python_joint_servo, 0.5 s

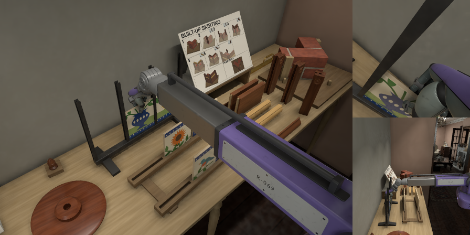R joints -12 84 254 0 -49 -6, 865 181 175, -2 -6 -100, 96 28 -4, 3, tips 15 36 121, 22 54 121, 5 55 122, -8 29 70, -16 29 62. Torso joints 708. Base. Camera 30 384 904, 67 -30 -68, -41 -91 0
arm.servo_j([-0.202, 1.467, 0.254, 0.009, -0.855, -0.104])
arm.gripper.move(0.003)
arm.move_thumb(0.015, 0.036, 0.121)
arm.move_index(0.022, 0.054, 0.121)
arm.move_middle(0.005, 0.055, 0.122)
arm.move_ring(-0.008, 0.029, 0.070)
arm.move_little(-0.016, 0.029, 0.062)
torso.move(0.708)
base.move(0.000, 0.000, 0.000)

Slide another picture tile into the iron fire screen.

arm.servo_j([-0.202, 1.484, 0.253, 0.009, -0.872, -0.104])
arm.gripper.move(0.013)
arm.move_thumb(0.015, 0.030, 0.122)
arm.move_index(0.022, 0.061, 0.122)
arm.move_middle(0.006, 0.062, 0.122)
arm.move_ring(-0.008, 0.029, 0.071)
